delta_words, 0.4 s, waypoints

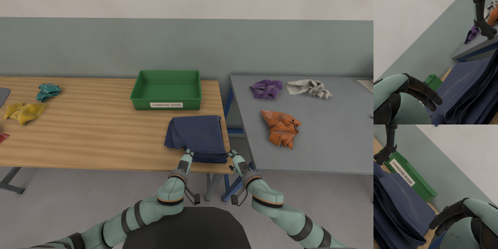R 179 553 251, -11 87 49, -19 -50 84, 32, tips 13 17 104, 18 62 105, 3 62 105. L 10 554 255, 13 87 48, -23 50 -84, 33, tips 12 -16 104, 18 -62 105, 3 -62 105. Base. Head 0 48. Camera 650, 0 78 63, 100 0 0

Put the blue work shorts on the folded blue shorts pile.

R right 0 open 1i500500500m500500500 L left 111 down 14 away 49 tipaway 0 open 8t500504500i500495500m500495500 B500500500 E500500
